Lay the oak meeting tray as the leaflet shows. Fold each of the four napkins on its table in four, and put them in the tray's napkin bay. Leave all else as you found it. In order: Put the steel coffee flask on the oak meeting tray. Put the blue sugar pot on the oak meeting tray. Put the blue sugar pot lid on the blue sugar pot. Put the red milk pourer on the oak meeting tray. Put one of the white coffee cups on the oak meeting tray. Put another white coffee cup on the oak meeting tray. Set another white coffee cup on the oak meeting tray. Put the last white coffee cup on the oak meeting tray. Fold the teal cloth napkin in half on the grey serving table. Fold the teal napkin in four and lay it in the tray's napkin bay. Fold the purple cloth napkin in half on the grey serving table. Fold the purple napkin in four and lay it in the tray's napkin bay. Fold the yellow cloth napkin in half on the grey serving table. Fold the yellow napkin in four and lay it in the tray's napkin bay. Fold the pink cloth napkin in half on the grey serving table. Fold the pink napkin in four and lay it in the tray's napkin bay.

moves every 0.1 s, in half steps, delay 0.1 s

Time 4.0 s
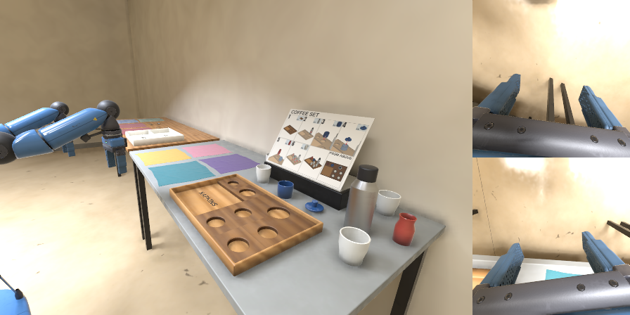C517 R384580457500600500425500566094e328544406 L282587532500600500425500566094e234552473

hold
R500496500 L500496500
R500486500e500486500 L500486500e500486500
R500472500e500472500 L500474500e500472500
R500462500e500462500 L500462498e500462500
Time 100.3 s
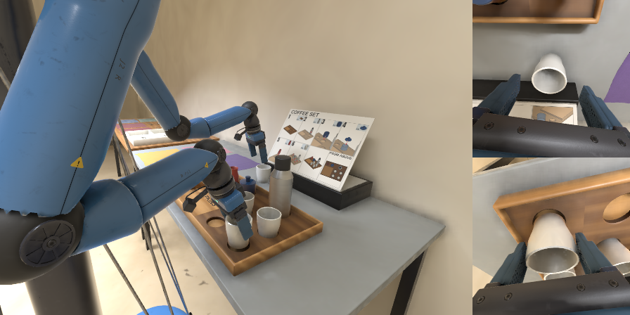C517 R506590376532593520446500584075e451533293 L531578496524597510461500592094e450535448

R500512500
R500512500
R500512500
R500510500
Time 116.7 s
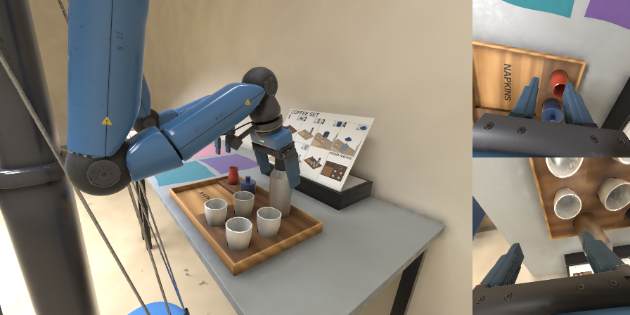C517 R528553380529594518445500584094e446528333 L487568487500600500584500554040e421528444

B489538500
B488541500
B488543500
B487546501
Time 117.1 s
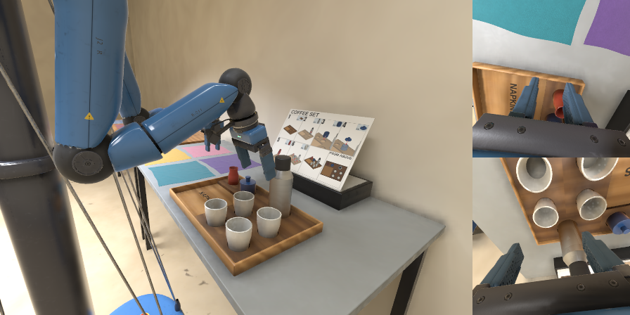C517 R515553392529594518445500584094e432528345 L473568499500600500584500554040e407528457

B486548501
B485550500
B486551500
B486551500
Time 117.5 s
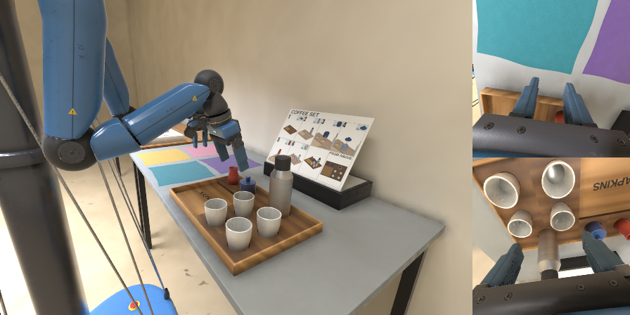C517 R500553405529594518445500584094e419528356 L458568512500600500584500555040e394528468

B486550500
B485548500
B486547500
B487545500
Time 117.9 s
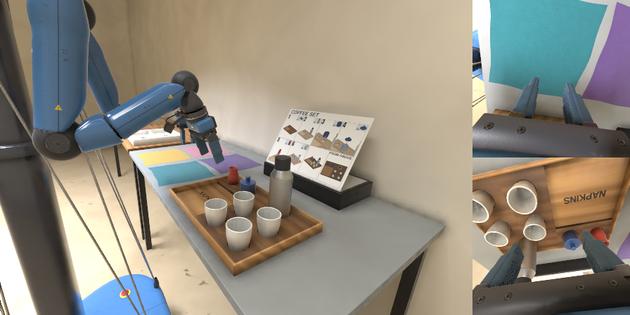C517 R480553422529594518445500584094e398528375 L438568529500600500584500555040e372528487

B488542500
B489539500
B490535500
B491531501
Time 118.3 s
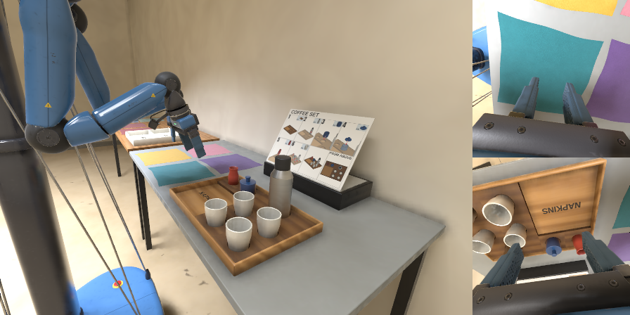C517 R467553433529594518445500584094e387528385 L425568540500600500584500555040e361528496

B492526501
B494521500
B496515499
B497510500
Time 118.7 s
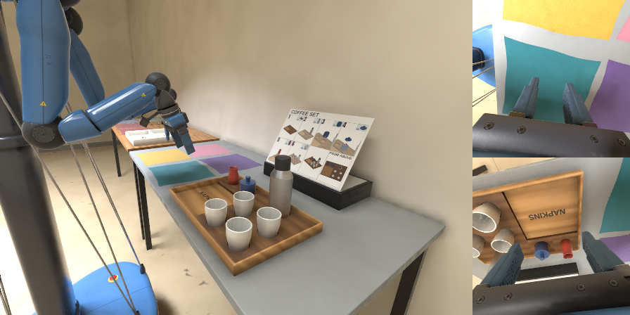C517 R457553442529594518445501584094e377528393 L415568548500600500584500555040e351528504

B498505500
hold
hold
hold
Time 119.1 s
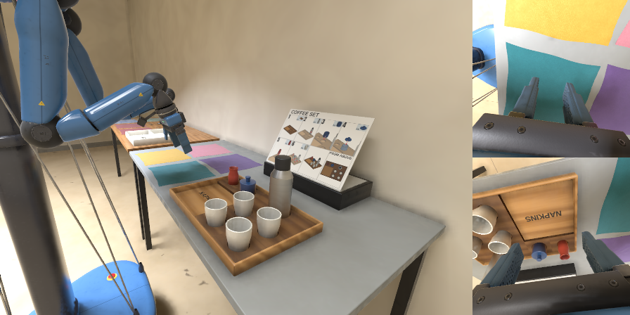C517 R455553443529594518445500584094e375528395 L413568550500600500584500555040e349528506

hold
hold
R497500507498496500500
R497502513498492500496
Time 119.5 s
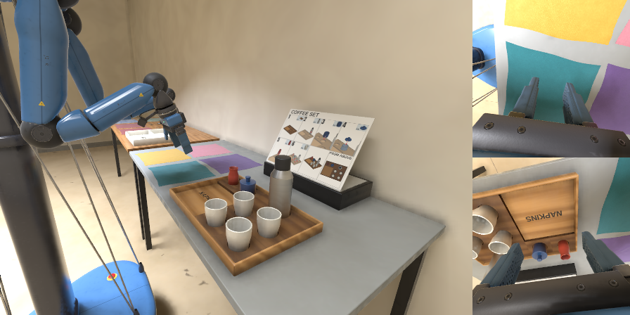C517 R456553443529594518445500584094e375528394 L414568550500600500584500555040e349528506

R496506521496486501500
R496508529496480501494
R494510538494474501495
R491510545492468502494
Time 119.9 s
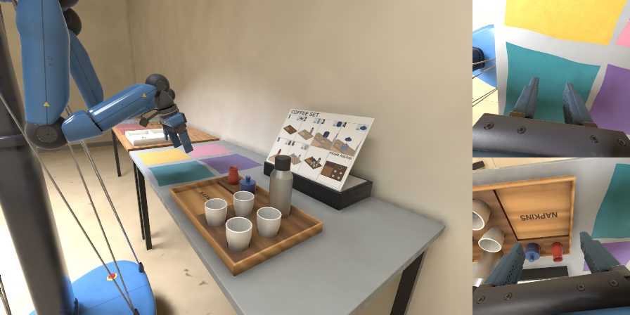C517 R454554449526595519435502576085e379529396 L413568550500600500584500555040e349528506

R492510547492466502495
R492510547492466502494
R492512547493466504500
R491512545493466504495
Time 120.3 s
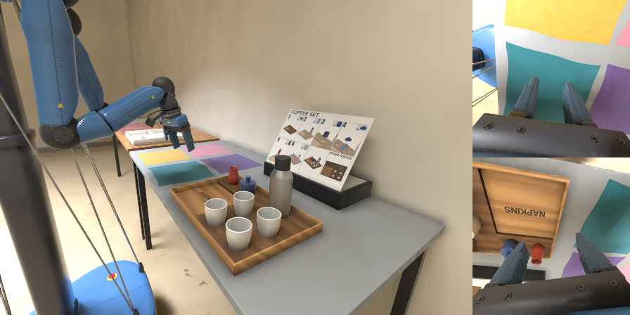C517 R453557459520596518418506556076e387530400 L413568550500600500584500555040e349528506

R493510542492466502500
R493510542492466502496
R493510542492466502500
R491510543492466502496
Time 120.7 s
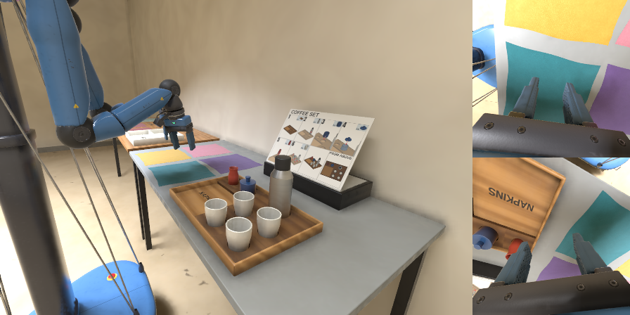C517 R451559467514598517407507536067e391530404 L414568550500600500584500555040e349528506

R491510543492466502500
R493510542492466502495
R493510542492466502500
R493510542492466502496
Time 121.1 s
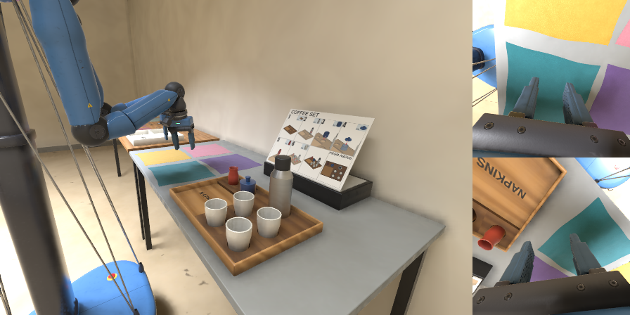C517 R449562477509599513401507509058e397530411 L413568550500600500584500555040e349528506

R493510542493466504500
R493510542493466504495
R493510544492466502500
R493510544492466502496
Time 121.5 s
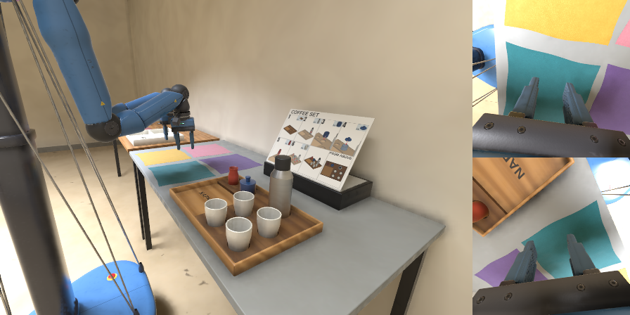C517 R448564487504600509402505483049e402529419 L413568550500600500584500555040e349528506

R493510544492468502500
R493510544492468502496
R494510538494472501500
R495508532496478501500
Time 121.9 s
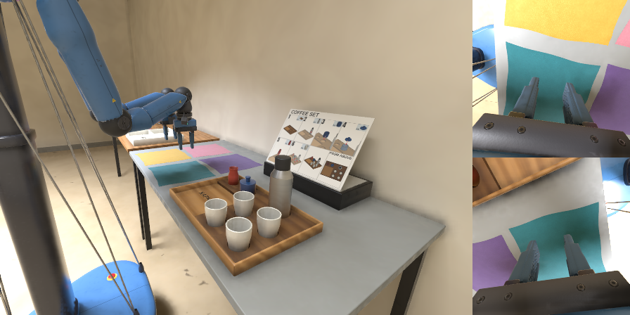C517 R446567497501600503409502458041e406526428 L413568550500600500584500555040e349528506

R494504522496484501500
R497502515498490500500
hold
R500500502500498500500
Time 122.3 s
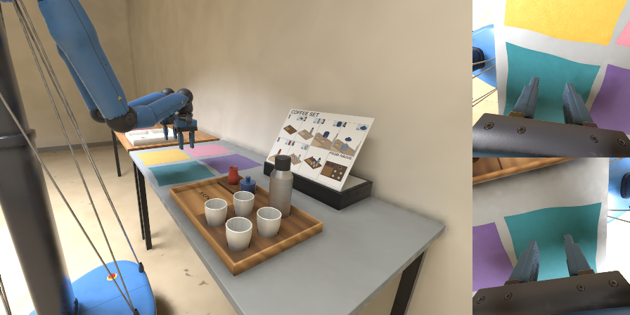C517 R445568502500600500416500446041e408524434 L413568550500600500584500555040e349528506

hold
hold
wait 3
R502498498
hold
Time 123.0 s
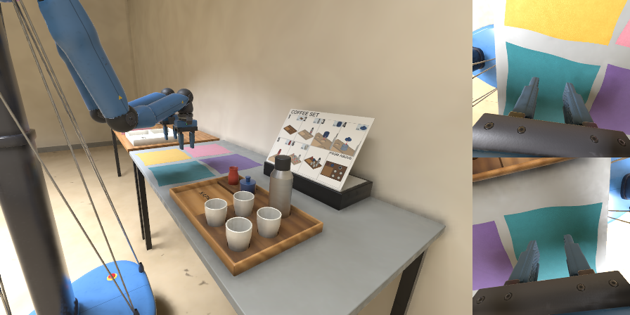C517 R446568502500600499416500446041e408524434 L413568550500600500584500555040e349528506

hold
hold
R500510500 L500510500
R500522498 L502522500
R498536498500502500500 L505536497500502500500
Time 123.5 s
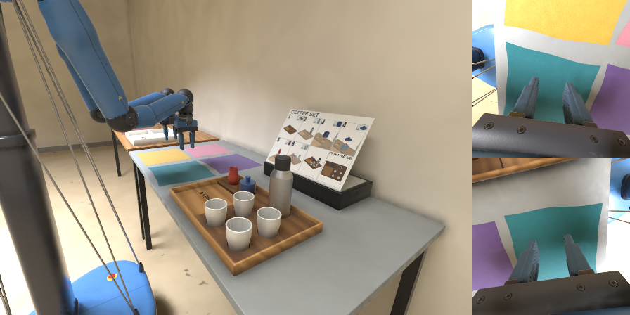C517 R446570502500600499416500446041e408524433 L414570550500600500584500555040e349528506

R500550498 L507548496500504500500
R499566496500504500500 L507564496500504500500
R499576494 L507576496500504500500
R499576494502502500500 L509576496
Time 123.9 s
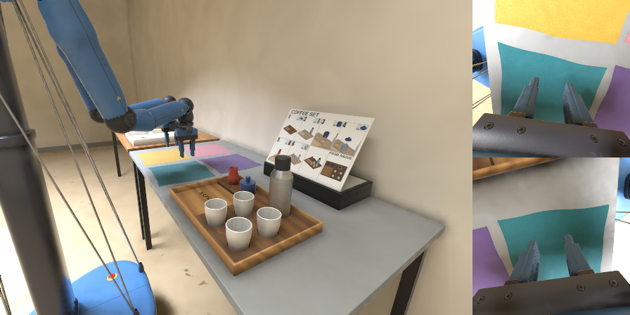C517 R446580502500600499415499447041e407525432 L415580549500600500585500553040e349528505

R499570496502504500500 L510570498500502498500
R499558496 L508558498502504498500
R500544498 L504546499
R498534498 L502534498
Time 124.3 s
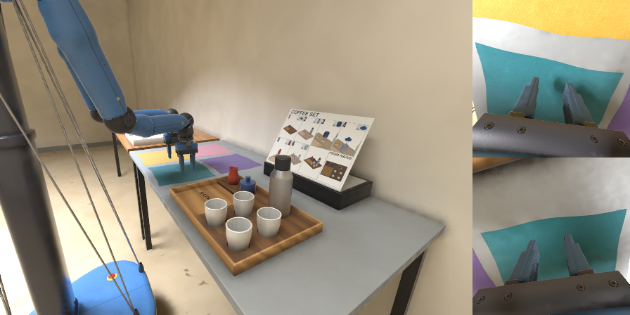C517 R445597501500600500414500449041e407525432 L417597549500600500586500550040e350528506

R498526498 L502526498500500500500
R500524498 L500524498
R500524500 L500522500
R500520500 L500522500
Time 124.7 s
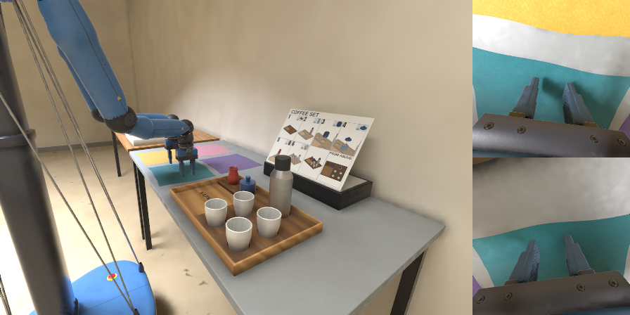C517 R445603500500600500414500449041e408524433 L417603548500600500587500550040e351528506

R500516500 L500518500
R500510500 L500510500
hold
R500500500
